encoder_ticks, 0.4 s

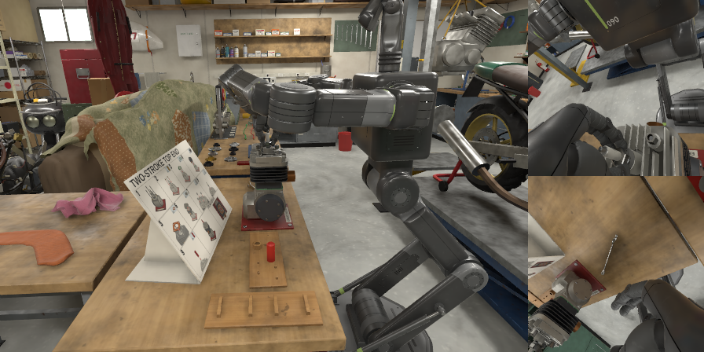R joints 102 71 -108 82 -33 89 -100, 412 -304 262, -26 97 0, 2 1 -100, 66, tips 15 6 124, 24 87 125, 6 88 126, -10 40 66, -21 39 59. L joints 96 26 -83 90 129 -90 -75, 382 35 268, 0 0 -100, 78 62 0, 14, tips 14 -31 124, 24 -60 126, 6 -59 125, -10 -43 56, -22 -42 51. Torso joints 295. Base. Camera 364 1035 499, 3 -94 -33, -100 -3 -2
3205,2855,825,2977,1674,3055,905,66,15,6,124,24,87,125,6,88,126,-10,40,66,-21,39,59,3136,2347,1109,3070,3519,1027,1196,14,14,-31,124,24,-60,126,6,-59,125,-10,-43,56,-22,-42,51,295,0,0,2048

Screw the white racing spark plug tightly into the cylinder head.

3206,2855,825,2979,1673,3055,906,66,14,6,125,24,87,125,6,88,125,-10,40,65,-21,39,59,3211,2170,1003,2939,3527,748,658,0,16,-43,121,21,-48,122,6,-54,123,-10,-44,56,-21,-42,51,295,0,0,2048
